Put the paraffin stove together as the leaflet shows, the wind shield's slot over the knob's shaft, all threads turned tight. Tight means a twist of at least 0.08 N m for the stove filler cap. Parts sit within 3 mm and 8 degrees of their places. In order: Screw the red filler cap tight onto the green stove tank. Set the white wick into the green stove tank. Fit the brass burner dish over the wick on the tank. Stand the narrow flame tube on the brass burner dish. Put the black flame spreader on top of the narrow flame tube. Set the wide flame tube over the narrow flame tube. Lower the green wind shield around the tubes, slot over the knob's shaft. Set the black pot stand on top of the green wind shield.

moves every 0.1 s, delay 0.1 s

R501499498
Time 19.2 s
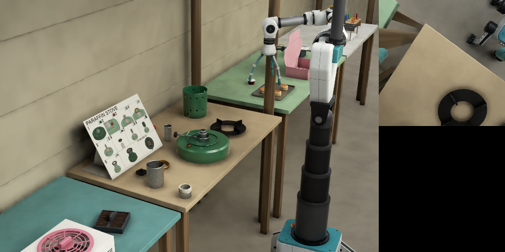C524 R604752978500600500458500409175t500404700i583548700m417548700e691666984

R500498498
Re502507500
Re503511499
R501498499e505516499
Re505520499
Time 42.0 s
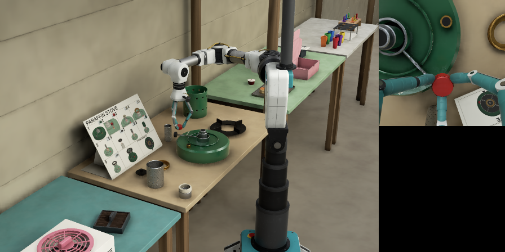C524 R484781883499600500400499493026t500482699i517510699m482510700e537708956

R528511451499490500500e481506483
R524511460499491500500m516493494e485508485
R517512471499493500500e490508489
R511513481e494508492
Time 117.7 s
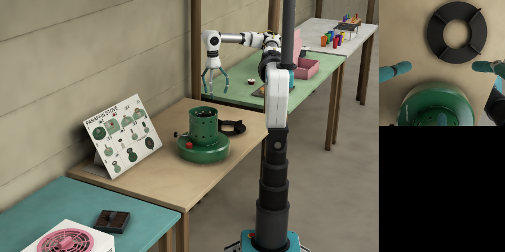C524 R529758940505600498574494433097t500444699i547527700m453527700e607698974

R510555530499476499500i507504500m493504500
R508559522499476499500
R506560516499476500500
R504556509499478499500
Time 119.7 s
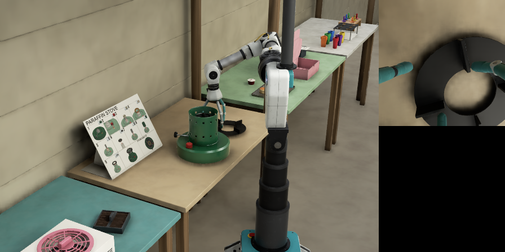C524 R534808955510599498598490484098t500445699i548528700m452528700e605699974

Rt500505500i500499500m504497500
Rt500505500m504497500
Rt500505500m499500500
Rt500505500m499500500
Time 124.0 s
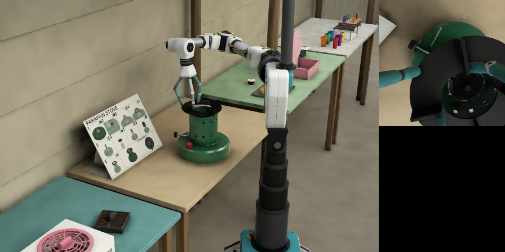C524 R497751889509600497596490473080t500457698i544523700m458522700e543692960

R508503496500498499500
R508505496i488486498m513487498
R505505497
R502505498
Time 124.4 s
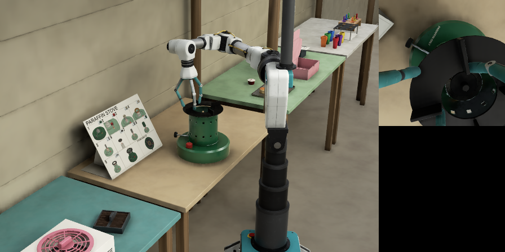C524 R499753888510599497596490474080t500457698i544522700m458522700e543693961

R501505499
Ri488487498m512486497
hold
hold
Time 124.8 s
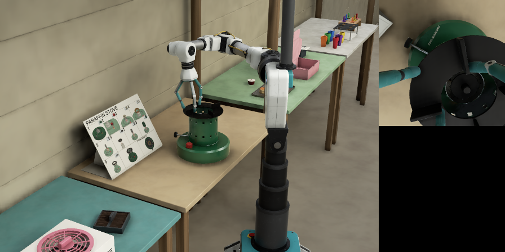C524 R499755888510599497596490474080t500457698i544522700m458521700e544694961

hold
R501501499499500500500t500509499i494494499m506493499
R501503500498500500500t500501500i500501500m500501500
R501503500t500499500i501500500m499501500
Rt500498500i502501500m499501500
Rt500497500m498501500
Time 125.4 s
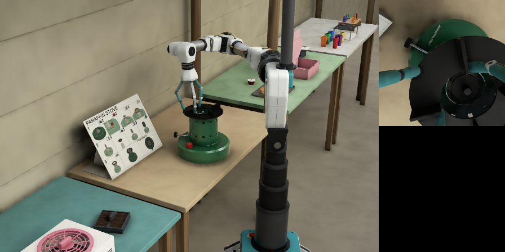C524 R499756888509599496596490474083t500456698i545523700m456522700e545694961

Rt500496500i503501500m498501500
Rt500487501i506505500m494505500
Rt500483501
Rt500485501i502504500m496504500
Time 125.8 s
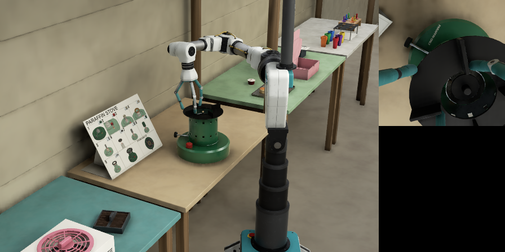C524 R499757888510599495596490474096t500448699i550526700m452525700e545695961

Rt500497500
R501494498t500503500m500501500
R501486498i499500500
R501474498
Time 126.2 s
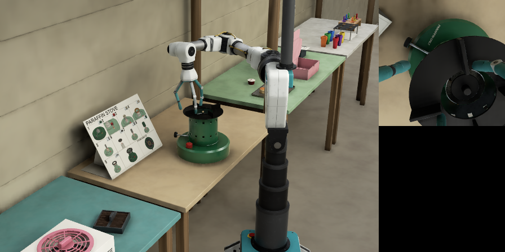C524 R499756888510599495596489474103t500441699i551529700m450528700e545695961

R502463498
R507457495
R513456491
R522462486
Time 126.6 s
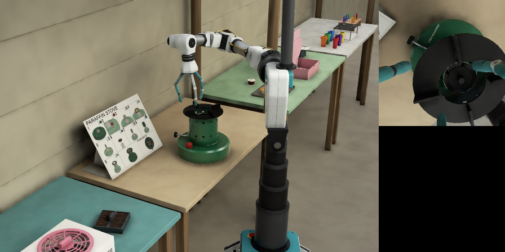C524 R500744887510599495596490474102t500442699i550529700m450528700e544691961

R529470482
R530479482
R526487484e503492501
R518493488
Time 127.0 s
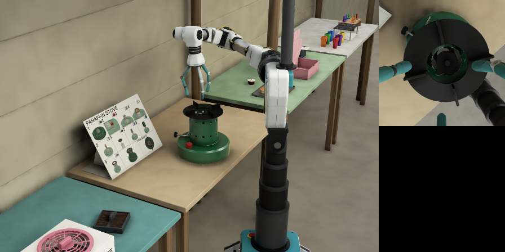C524 R508735882509599496596490474102t500442699i550529700m450528700e543687960

hold
hold
hold
hold
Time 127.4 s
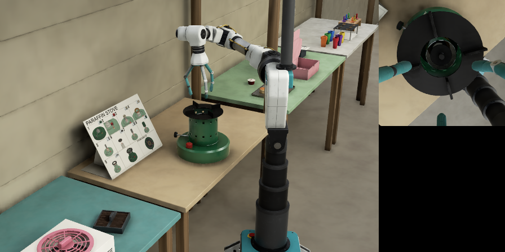C524 R512734880510599496596490474102t500442699i550529700m450528700e543685959

hold
hold
hold
hold
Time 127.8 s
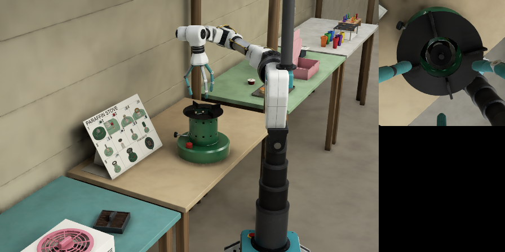C524 R512734880510599495596489474102t500442699i550529700m450528700e543685959

hold
hold
hold
hold
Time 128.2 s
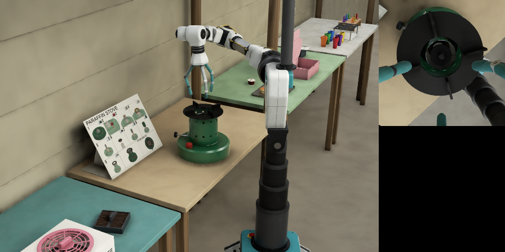C524 R512734880510599495596489474102t500442699i550529700m450528700e543685959

done
